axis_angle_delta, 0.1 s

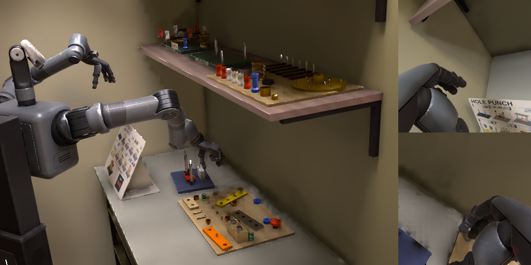R 637 -399 952, 3 0 -100, 73 -68 2, 47, tips 17 15 124, 26 78 125, 6 79 125, -13 41 66. L 555 87 1316, 0 0 -100, -100 0 0, 96, tips 17 13 122, 29 -106 123, 6 -107 125, -18 -107 121. Base. Camera -1045 -1360 1779, 81 49 -33, 49 -87 -7

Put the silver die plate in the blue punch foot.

right position: -3.4 -4.3 -1.0; rotation: -0.14 0.12 0.98 1.7; gripper: 4.7; thumb: 0.0 0.0 0.0; index: 0.0 0.0 0.0; middle: 0.0 0.0 0.0; ring: 0.0 0.0 0.0
left position: 0.0 0.0 0.0
base: 0.0 0.0 0.0
